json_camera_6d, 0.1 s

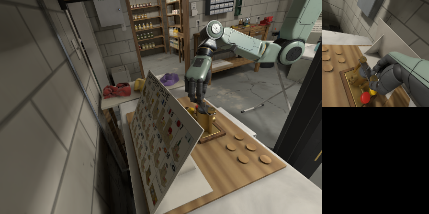R 164 -40 606, 12 84 53, -63 47 -62, 18, tips 20 38 148, 31 74 150, 8 75 150, -13 48 77. Base. Camera 476, -13 -83 -55
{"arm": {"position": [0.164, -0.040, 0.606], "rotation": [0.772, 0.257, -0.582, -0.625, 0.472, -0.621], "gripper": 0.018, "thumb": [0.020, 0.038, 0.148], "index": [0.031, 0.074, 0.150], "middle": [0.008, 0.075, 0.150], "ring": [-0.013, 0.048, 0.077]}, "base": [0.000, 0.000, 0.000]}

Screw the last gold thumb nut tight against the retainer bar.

{"arm": {"position": [0.164, -0.040, 0.607], "rotation": [0.772, 0.257, -0.582, -0.625, 0.473, -0.621], "gripper": 0.002, "thumb": [0.024, 0.073, 0.134], "index": [0.027, 0.053, 0.143], "middle": [0.007, 0.057, 0.142], "ring": [-0.013, 0.048, 0.074]}, "base": [0.000, 0.000, 0.000]}
